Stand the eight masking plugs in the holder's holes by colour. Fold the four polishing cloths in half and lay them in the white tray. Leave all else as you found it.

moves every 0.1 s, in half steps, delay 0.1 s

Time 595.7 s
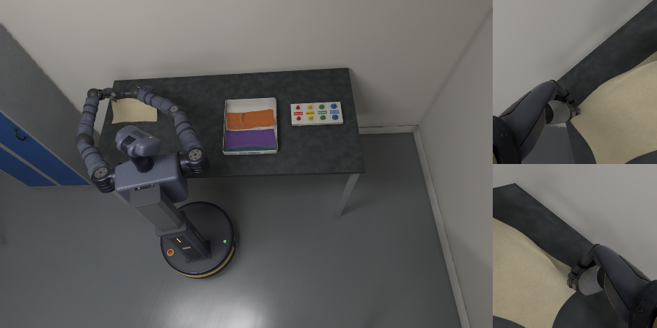C562 R309910587500600502504498600000t514533624i518545623m506545562r490543556l478542551e376857516 L252910588500600501496501400000t516452624i515437625m506455563r490457556l478458551e248866484

R501456493503500500500 L500456490506500499500
R500454490506500499500 L500454487506500499500
R499454486506500499500 L500452484506500499500
R500452484506500499500e517468504 L500450484506500499500
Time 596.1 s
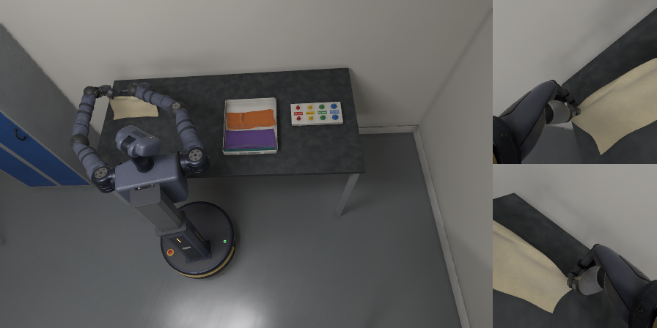C562 R309899584500600506504494600000t514533624i518544623m506545562r490543556l478542551e379852517 L252899585500600506496506400000t516452624i515437625m506455563r490457556l478458551e243863480

R501450486506500499500 L498448483506500499500
R500450484506498499500 L501452480506500499500
R501456486504498501500 L504458480506498499500e478482479
R509472495503494500500 L516472484503492500500
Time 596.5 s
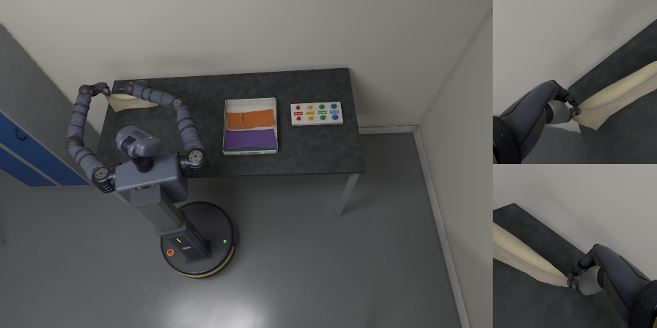C562 R309890582500600510503490599000t514533624i518544623m506545562r490543556l478542551e383846518 L252890582500600510497510401000t516452624i515437625m506455563r490457556l478458551e238861475

R522484505503490500500 L532486490501490498500
R538494516502490501500 L549496497500490500500
R552496525500490500500 L561496504502488501500
R562496528500488500500 L573494506502488501500
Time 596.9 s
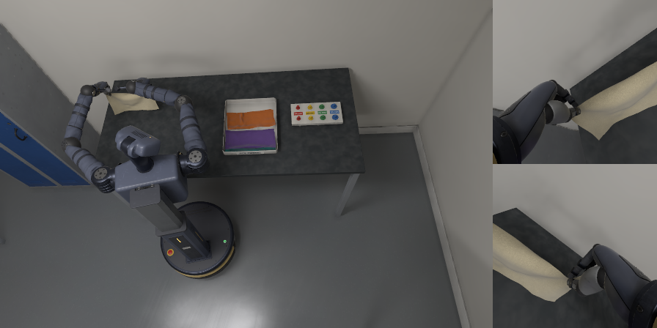C562 R315886584499599512497488599000t514533624i518544623m506545562r490543556l478542551e392845521 L260887580499599511504511401000t516452624i515437625m506455563r490457556l478458551e239860476

R570494529502488501500 L577494507500488500500
R572496529502488501500e573498509 L577496507502488501500
R572496529502490501500 L575496507502488501500
R565496528502490501500 L570494503502490501500
